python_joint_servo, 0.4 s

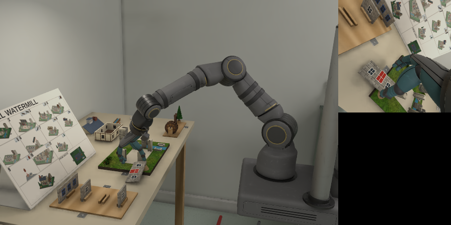R joints 15 39 50 89 -60 57 49, 542 138 68, -19 -22 -96, 98 3 -21, 64, tips 12 1 105, 20 77 105, 5 77 106. Torso joints 506. Base. Camera 155 1111 566, 25 -92 -30, -97 -26 1
arm.servo_j([0.256, 0.676, 0.869, 1.556, -1.054, 0.988, 0.848])
arm.gripper.move(0.064)
arm.move_thumb(0.012, 0.001, 0.105)
arm.move_index(0.020, 0.077, 0.105)
arm.move_middle(0.005, 0.077, 0.106)
torso.move(0.506)
base.move(0.000, 0.000, 0.000)

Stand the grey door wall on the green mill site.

arm.servo_j([0.222, 0.698, 0.845, 1.554, -1.078, 0.984, 0.876])
arm.move_thumb(0.012, 0.002, 0.105)
